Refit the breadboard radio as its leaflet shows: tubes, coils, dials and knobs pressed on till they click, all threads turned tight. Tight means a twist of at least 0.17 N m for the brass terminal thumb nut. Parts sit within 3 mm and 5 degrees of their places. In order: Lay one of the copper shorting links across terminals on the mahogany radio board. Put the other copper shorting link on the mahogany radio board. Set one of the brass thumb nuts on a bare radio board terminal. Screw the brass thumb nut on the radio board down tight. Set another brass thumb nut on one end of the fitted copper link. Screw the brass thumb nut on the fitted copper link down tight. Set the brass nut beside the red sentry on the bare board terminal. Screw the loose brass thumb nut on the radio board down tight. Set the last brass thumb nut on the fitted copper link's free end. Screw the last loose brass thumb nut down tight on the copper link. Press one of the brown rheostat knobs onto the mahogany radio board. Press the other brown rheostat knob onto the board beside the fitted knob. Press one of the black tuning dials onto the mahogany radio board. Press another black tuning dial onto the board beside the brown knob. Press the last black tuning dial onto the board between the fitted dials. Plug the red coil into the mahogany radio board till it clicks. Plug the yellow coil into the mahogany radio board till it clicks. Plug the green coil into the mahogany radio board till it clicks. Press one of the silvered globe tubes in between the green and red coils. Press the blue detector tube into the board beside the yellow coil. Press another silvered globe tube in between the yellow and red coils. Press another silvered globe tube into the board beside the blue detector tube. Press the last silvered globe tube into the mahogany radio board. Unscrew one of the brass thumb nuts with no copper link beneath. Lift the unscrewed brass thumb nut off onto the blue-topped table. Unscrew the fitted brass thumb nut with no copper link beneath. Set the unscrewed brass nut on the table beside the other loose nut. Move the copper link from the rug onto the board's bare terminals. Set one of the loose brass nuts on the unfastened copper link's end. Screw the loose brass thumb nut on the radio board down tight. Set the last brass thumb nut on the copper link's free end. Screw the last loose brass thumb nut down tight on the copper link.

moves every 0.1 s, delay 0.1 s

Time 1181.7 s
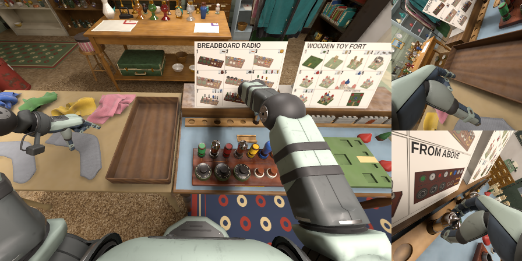C553 R585634381500600500597500523035t513513605i520561606m505560606r492534555e553561310 L407603321500600500449500414061t512511603i513411604m505464562r491466555e433510276

Rt501512498i499496499m500497498r500500498
Rt502519496i499493498m500494497
R501498498i499492498m500493497r500500497
R501489498500498500500t502519496i499489498m500490497
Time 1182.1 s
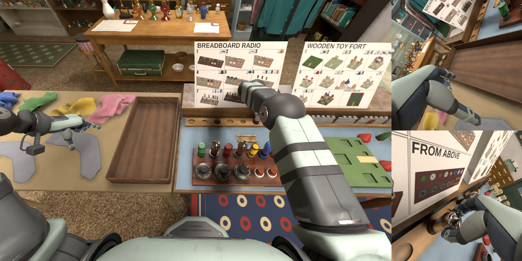C553 R585634381500600500597500523033t513515605i520562606m505560605r492534554e553561310 L407603321500600500449500414061t512511603i513411604m505464562r491466555e433510276

R503478496500496500500t501516497i499490498m500492498r500500498
R505471487500489500500t501513498i499492499m500493499r500500498
R506469478500482500500r500500498
R507472467500477500500t501514497r500500498
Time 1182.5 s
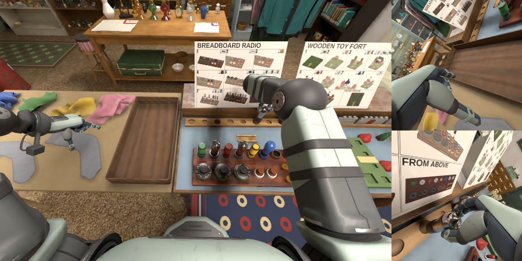C553 R585625377500600500594500535033t513515605i520562606m505560606r492534551e556550307 L407603320500600500449500414061t512511603i513411604m505464562r491466555e434510276

R508480459500476500500t501516496i499491498m500493497r500500498
R509486452500475501500t501518496i499490498m500492497r500501498
R510490448499473501500t501519496m500491497e534458458
R510494445499472500500r500501499
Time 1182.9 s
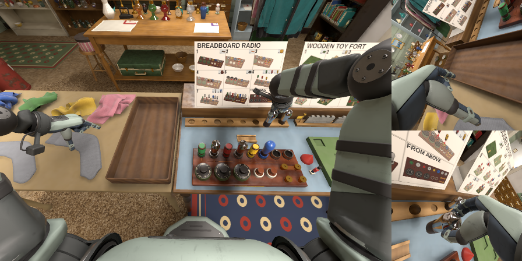C553 R588616358500600501572500569033t513515604i520561606m505559605r492535548e573521289 L407603321500600500449500414061t512511603i513411604m505464562r491466555e433510276

R510498444499471500500r500501499
R510503445499472501500
R509508450499474501500
R507513462500480500500
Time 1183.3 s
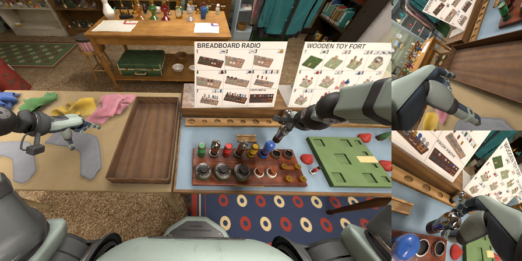C553 R590616338499600501543500590033t513515605i520561606m505559605r492535547e586514274 L407603321500600500449500414061t512511603i513411604m505464562r491466555e433510277

R505518477500486500500t501514497i499493498m500494498r500501499
R503517490499493500500
R501510496499497500500
hold
